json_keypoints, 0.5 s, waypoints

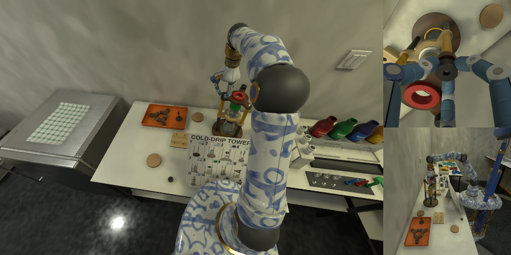R 574 80 319, 0 1 -100, 97 22 1, 21, tips 0 -19 146, 16 9 146, -15 11 146. Base. Head 8 53. Camera 14 162 774, 59 8 -80, 14 -99 0
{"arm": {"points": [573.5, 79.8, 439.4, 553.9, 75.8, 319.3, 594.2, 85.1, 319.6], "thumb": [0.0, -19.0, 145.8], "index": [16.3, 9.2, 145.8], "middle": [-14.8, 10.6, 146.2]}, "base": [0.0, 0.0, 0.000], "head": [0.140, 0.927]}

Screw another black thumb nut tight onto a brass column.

{"arm": {"points": [573.5, 80.2, 439.8, 564.9, 90.7, 319.8, 581.9, 70.1, 319.8], "thumb": [0.0, -3.6, 138.4], "index": [-3.7, 0.2, 133.8], "middle": [3.1, -6.4, 133.3]}, "base": [-0.1, -0.1, 0.000]}
